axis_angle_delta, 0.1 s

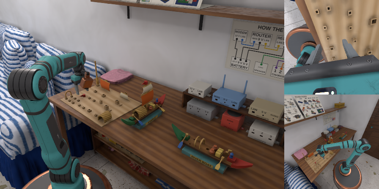R 392 267 909, 0 -1 -100, 100 1 0, 62. Base. Camera -299 -938 1609, 63 61 -48, 69 -73 -1

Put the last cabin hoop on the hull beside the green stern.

position: -0.1 7.7 -0.1; rotation: 0.81 0.09 -0.57 0.6
base: 0.0 0.0 0.0
